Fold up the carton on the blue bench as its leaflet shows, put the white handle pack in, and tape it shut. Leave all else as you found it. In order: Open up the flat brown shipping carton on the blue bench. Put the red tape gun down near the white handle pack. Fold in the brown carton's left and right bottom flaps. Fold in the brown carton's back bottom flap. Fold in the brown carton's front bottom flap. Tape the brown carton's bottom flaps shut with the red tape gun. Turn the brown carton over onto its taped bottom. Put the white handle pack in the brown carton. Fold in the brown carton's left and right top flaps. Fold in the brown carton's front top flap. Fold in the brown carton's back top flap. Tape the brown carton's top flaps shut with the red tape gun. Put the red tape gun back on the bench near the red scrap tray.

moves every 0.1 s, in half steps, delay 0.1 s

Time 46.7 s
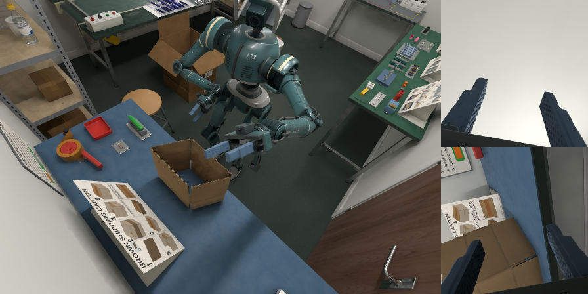C555 R485729459441536428525593526069e461713547 L508598316425472440561436454060e601646391

L506500510497510497500e516482502
L506498508497510497500e506500500
L505500512497512495500e502516499
L511528520501522482500e509534498
L525558530507534467500
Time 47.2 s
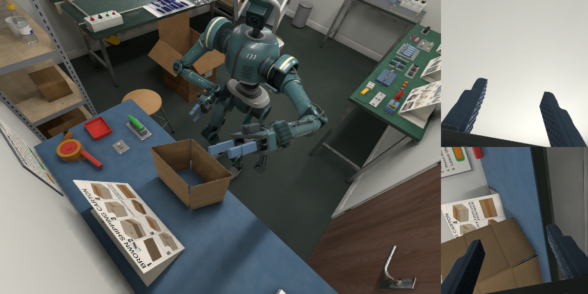C555 R485729459441536428525593526069e461713547 L509598318418474449553432450060e605644392

L542584528516534459500
L553598519523526455500
L559606511528516454500
L566604502532508455500
L571598497533500457500
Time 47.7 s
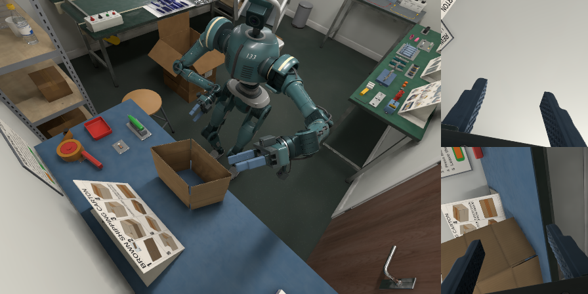C555 R485729459441536428525593526069e461712547 L522622323406516469512431428060e614648393

L576592497532494459500
L582590498532490459500
L586586497532486461500e526492510
L588580498531484463500e526490511
L594576500531480463500
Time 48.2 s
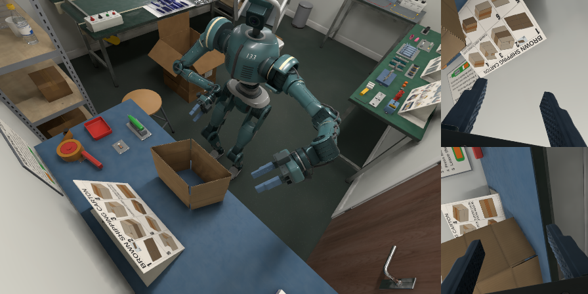C555 R485729459441536428525593526069e461713547 L543646323422556473498454411060e622647395

L597570503531478465500
L598566505531476465500
L602562508531472465500
L602558512531470465500
L606552515529468465500
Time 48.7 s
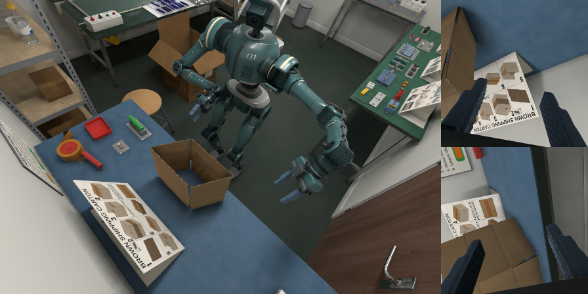C555 R485729459441536428525593526069e461713547 L570664324450584479509481402060e628646398

L607548518528466466500
L610544523528464466500e518494509
L611538527527462464500
L610530531525460463500
L607528534525460463500
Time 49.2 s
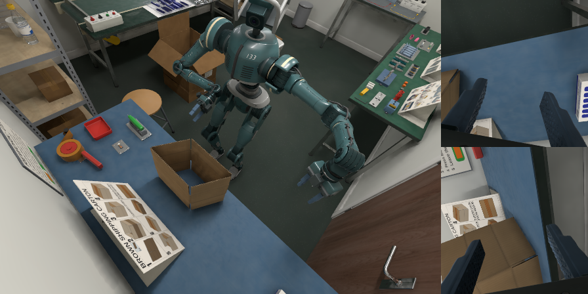C555 R485729459441536428525593526069e461713547 L599676330485599492538498407060e633646401

L572518525517472476500
L528506510507488490500
hold
hold
hold
